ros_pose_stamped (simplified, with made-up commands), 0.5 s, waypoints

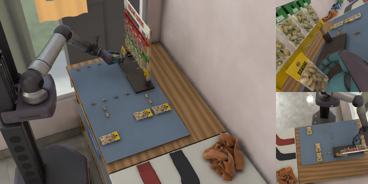R 576 431 86, 91 20 -35, 22 -98 0, 46, tips 16 15 124, 24 76 125, 6 75 126, -10 42 57, -22 41 52. Base. Camera 360 -1272 1501, 14 69 -72, 98 -18 1
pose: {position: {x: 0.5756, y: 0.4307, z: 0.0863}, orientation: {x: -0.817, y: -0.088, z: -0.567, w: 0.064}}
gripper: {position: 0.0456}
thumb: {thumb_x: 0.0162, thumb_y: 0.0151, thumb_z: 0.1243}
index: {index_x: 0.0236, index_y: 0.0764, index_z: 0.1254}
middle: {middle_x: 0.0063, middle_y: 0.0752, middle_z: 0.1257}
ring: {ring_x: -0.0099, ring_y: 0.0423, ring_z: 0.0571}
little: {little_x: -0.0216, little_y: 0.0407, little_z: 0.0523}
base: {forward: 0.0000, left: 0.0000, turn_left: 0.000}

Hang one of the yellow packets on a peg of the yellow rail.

pose: {position: {x: 0.6047, y: 0.4362, z: 0.0797}, orientation: {x: -0.814, y: -0.088, z: -0.571, w: 0.064}}
gripper: {position: 0.0307}
thumb: {thumb_x: 0.0152, thumb_y: 0.0231, thumb_z: 0.1233}
index: {index_x: 0.0238, index_y: 0.0718, index_z: 0.1254}
middle: {middle_x: 0.0063, middle_y: 0.0716, middle_z: 0.1251}
ring: {ring_x: -0.0100, ring_y: 0.0425, ring_z: 0.0568}
little: {little_x: -0.0209, little_y: 0.0403, little_z: 0.0527}
base: {forward: -0.0001, left: -0.0001, turn_left: 0.000}
